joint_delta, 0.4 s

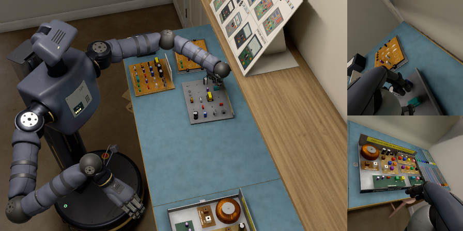R joints 68 57 -47 113 -119 92 -136, 544 -277 224, 0 0 -100, 100 0 0, 96, tips 15 -12 123, 21 106 124, 4 106 125, -13 107 122, -28 104 102. L joints 76 58 -82 68 59 -114 137, 504 549 64, -3 2 -100, 65 -76 -3, 23, tips 15 -28 124, 24 -66 125, 6 -66 125, -9 -40 66, -22 -39 60. Torso joints 635. Base. Camera 1069 -729 1486, -35 53 -77, 87 50 -6

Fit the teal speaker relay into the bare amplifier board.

L489496501494498511503500t500500500i500500501m500500499r500500500l500500499
